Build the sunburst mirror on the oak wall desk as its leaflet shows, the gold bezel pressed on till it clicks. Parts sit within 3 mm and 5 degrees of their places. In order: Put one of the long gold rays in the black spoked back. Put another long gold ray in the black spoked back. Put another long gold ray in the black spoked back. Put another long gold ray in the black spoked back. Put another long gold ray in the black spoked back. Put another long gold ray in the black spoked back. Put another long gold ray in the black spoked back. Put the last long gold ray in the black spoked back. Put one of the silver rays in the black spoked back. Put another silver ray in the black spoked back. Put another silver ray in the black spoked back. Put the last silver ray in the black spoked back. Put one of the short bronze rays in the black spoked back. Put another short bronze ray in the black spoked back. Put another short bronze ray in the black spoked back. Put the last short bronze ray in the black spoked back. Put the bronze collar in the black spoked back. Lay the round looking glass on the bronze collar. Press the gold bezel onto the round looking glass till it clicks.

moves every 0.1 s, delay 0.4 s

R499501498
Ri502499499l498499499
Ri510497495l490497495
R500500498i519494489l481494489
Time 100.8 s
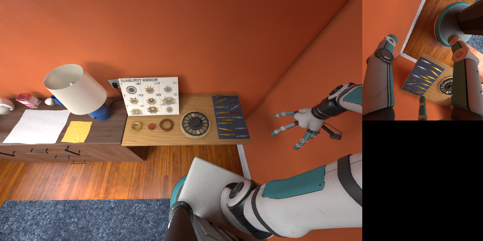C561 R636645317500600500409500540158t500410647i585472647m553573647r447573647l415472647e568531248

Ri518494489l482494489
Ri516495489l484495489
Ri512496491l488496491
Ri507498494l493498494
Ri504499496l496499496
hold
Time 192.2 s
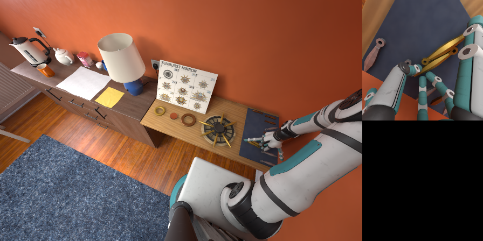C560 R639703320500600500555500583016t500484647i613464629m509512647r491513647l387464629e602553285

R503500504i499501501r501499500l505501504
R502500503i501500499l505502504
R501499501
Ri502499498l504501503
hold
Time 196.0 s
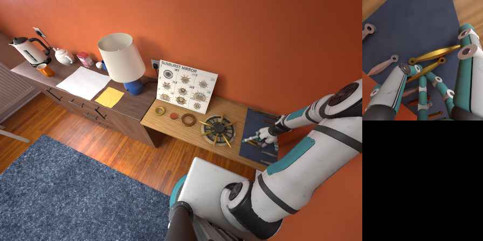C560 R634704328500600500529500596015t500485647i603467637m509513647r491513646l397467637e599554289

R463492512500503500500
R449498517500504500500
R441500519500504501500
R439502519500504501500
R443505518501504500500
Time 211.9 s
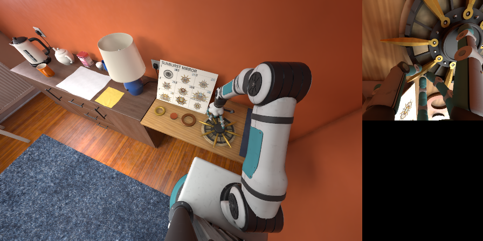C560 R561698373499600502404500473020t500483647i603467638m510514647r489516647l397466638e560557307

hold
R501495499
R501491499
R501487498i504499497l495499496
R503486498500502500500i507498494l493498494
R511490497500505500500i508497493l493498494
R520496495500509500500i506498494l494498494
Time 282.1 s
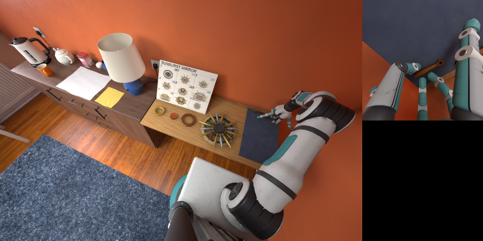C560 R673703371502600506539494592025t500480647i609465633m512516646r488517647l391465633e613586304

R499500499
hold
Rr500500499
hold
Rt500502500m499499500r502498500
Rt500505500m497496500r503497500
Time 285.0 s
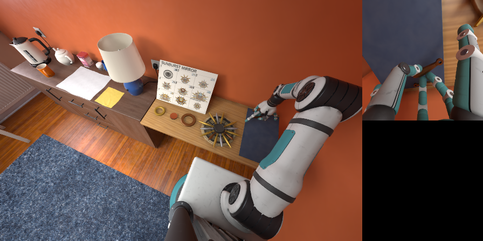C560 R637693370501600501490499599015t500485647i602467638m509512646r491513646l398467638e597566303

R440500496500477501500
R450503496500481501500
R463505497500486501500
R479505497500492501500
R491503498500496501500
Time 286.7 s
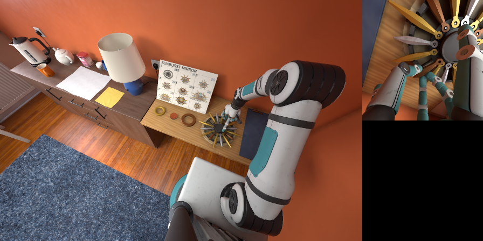C560 R586695367500600500429500571015t500485647i602467638m509512647r491513646l398467638e572554303

R500501499501500499500
R500503499
R500505500501500499500
R500505500
R500503499
R501502499
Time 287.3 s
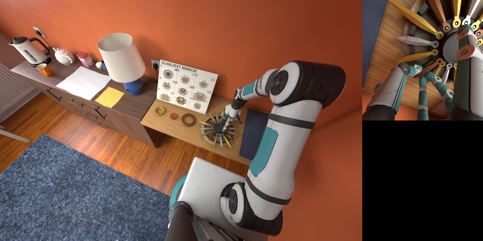C560 R586696367500600500429500571015t500485647i602467638m509512647r491513646l399467638e572554303

hold
hold
hold
Rt500502499m499498499r500499500
Rt500501500i500499500m500499500r500499500
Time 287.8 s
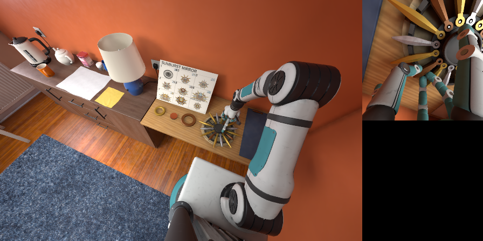C560 R586698368501600501429500571015t500485647i603466637m509512647r491513646l399467638e572556305

Rt500499500i500499500m500501500r500501500
Ri499500500m501501500r499501500
Rt500499500i499501500
Rt500498500m501501500r499501500
Rt500496500i499501501m503503500r498503500
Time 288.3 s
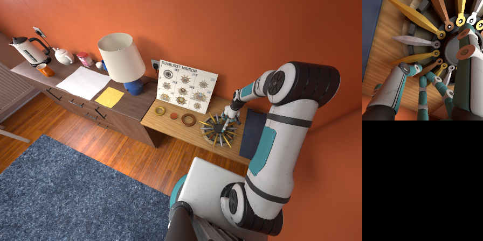C560 R586698368501600501429500571016t500484647i603466637m509512647r491513647l399467638e572556305

Rt500495500m502503500r498502500
hold
Rt500499500
hold
hold
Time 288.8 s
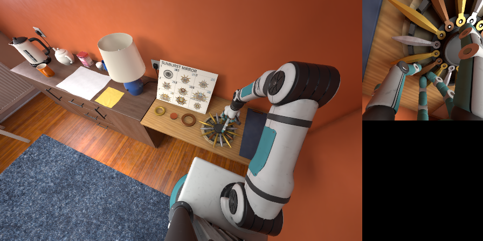C560 R586699368501600501429500571021t500481647i603466636m511514647r490515646l399467638e572556305

R500495499
R501490499i498500502
R505487500501503500500i502499499m501501500l497499498
R513486503502507500500i506498495l493498495
R530491509503517499500i508498494l491497493
R548497515504527499500i507498494l492497494
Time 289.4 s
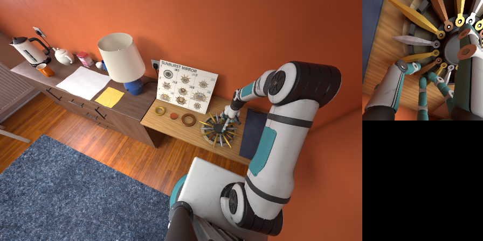C560 R586697367501600501429500571025t500479647i603467637m512516647r489516647l399467638e572555304

R561500518506534500500i505498496m500500499l495498495
R567499520507538500500i503499497l497499497
R569499521508539501500r499501500l498499498
R568500521508538502500i501500499
R564505520508535502500i503499497l496499496
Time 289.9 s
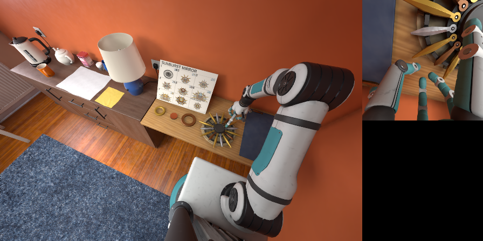C560 R599693372503600505449497586025t500479647i610464632m513517647r489516647l390465632e577555303

R556510517507531502500i503499497l498500498
R538511511505522501500i503499497l499500499
R520509506504512500500l498499498
R507504502
hold
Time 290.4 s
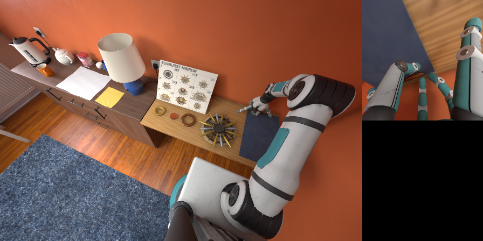C560 R636694384506599515519484597026t500479647i610464631m512517646r488517647l388463630e593567306

R499499499500500500500l499500499
hold
hold
hold
hold
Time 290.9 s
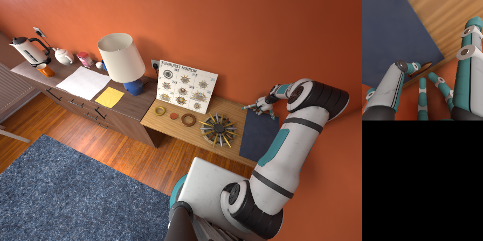C560 R647698388509598519540479589026t500479647i611464631m513517646r488517647l387463629e599574308

hold
Rl498499498
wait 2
R497499492
R495499487501500500500
R498498489
R501499496501500499500
R504500505501500499500
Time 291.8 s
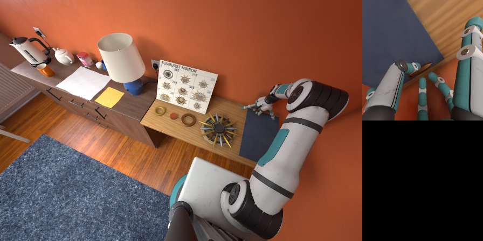C560 R647698387509598518540480589026t500479647i611464631m513517646r488517647l387463629e599574308

R505499511501500500500
R504499508
hold
hold
hold
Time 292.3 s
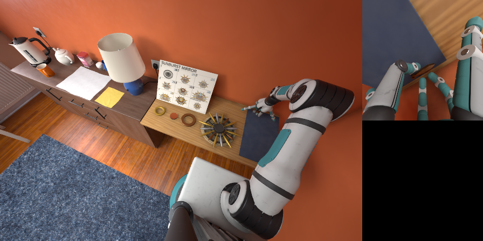C560 R647698386510597520540478589026t500479647i611464631m513517646r488517647l387463629e599572307

R498499492
R495499487
R497498490
R500499496499500501500
R503499505
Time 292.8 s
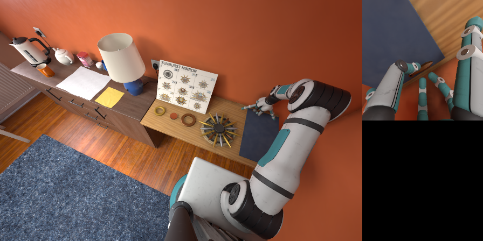C560 R648698387509597520540478589026t500479647i611464631m513517646r488517647l387463629e599574307

R505499511
R503499508
R501499502
hold
hold
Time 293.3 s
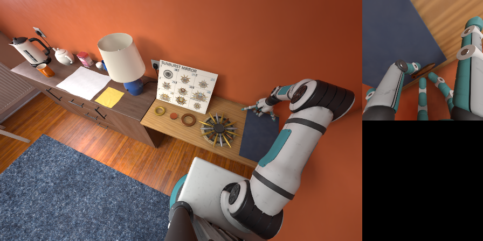C560 R647698386508598520540479589026t500479647i611464631m513517646r488517647l387463629e599572306

R497499492
R495499487
R496499490
R499499497
R502499505500500499500
R505499511
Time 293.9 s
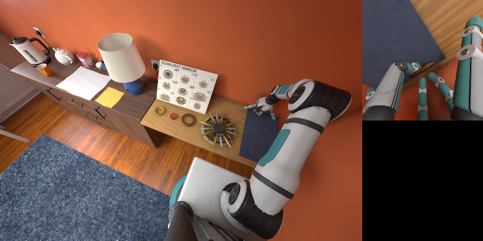C560 R647698386508598520540479589026t500479647i611464631m513517646r488517647l387463629e599573307

R504499508
R501499502
hold
hold
R498499492
